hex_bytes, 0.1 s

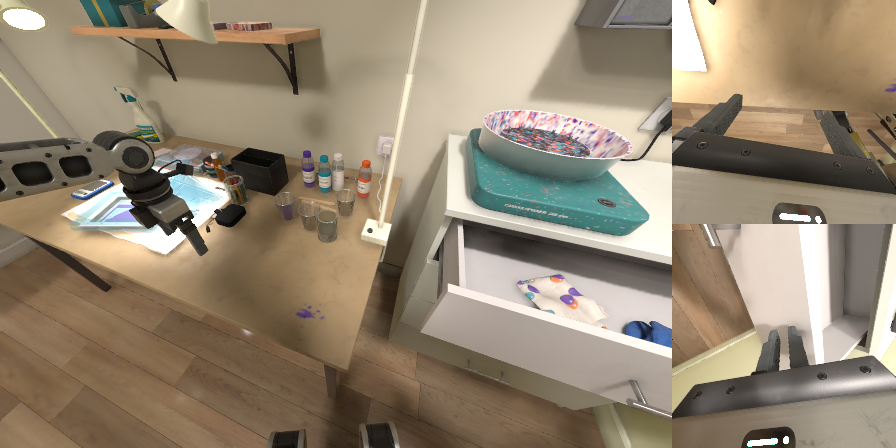R 735 386 -23, 22 77 60, 27 -63 72, 13. L -345 379 343, 0 100 0, 87 0 -50, 110. Base. Camera 1281, 0 69 72, 100 0 0

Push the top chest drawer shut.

8008D28BA77F802802E10800800800800800800007800800800
